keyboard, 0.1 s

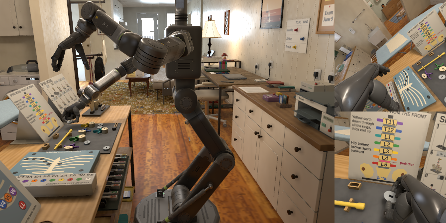R -573 492 1520, -8 88 -46, -98 0 18, 14, tips 17 26 107, 17 66 108, 6 44 69, -10 40 61, -21 40 56. L -374 123 1094, 1 100 -3, 100 -1 4, 96, tips 15 12 123, 21 -106 124, 4 -106 125, -13 -107 122, -28 -104 102. Base. Camera 1297, 0 27 96, 100 2 0

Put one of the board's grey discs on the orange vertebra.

R> r19 w23 x14 middle 0 0 -1 little 0 0 -1 L> w1
